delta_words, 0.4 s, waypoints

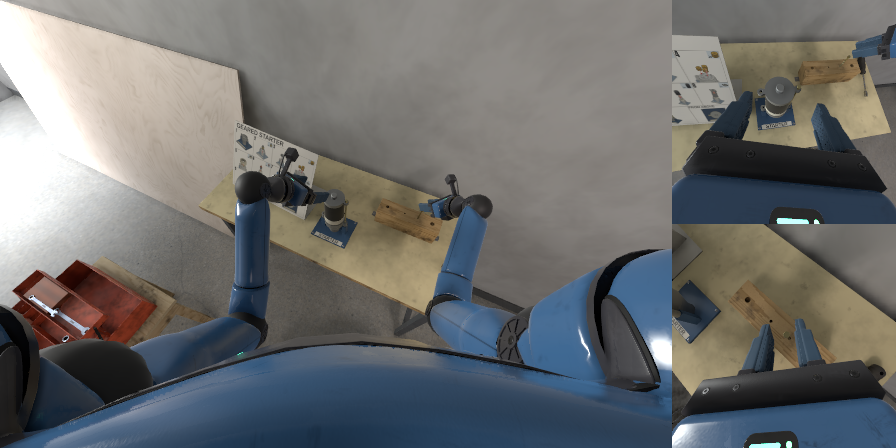R 337 734 519, -28 77 58, 90 0 43, 31. L -67 559 455, 50 67 55, 74 0 -68, 80. Base. Camera 922, 0 86 51, 100 0 0

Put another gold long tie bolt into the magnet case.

R left 3 down 28 away 7 tipaway 0 L right 0 B500500500
